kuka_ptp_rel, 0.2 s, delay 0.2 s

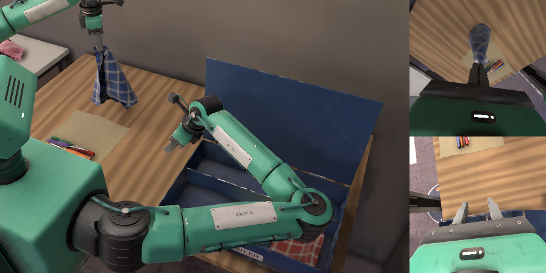R joints 77 54 -72 122 -79 70 -25, 486 -123 189, 1 55 -84, 100 0 1, 47. L joints 106 38 -86 79 100 -106 -8, 663 247 336, 0 -1 -100, -78 -63 0, 3. Torso joints 591. Base. Camera -251 -576 1041, 65 31 -69, 43 -90 1

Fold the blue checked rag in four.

R: PTP_REL {A1 -2.27, A2 1.11, A3 1.15, A4 -0.19, A5 2.12, A6 -3.45, A7 -2.90}
L: PTP_REL {A1 2.94, A2 -0.82, A3 -1.41, A4 1.81, A5 2.99, A6 0.05, A7 -2.37}
L: GRIP(5.6)
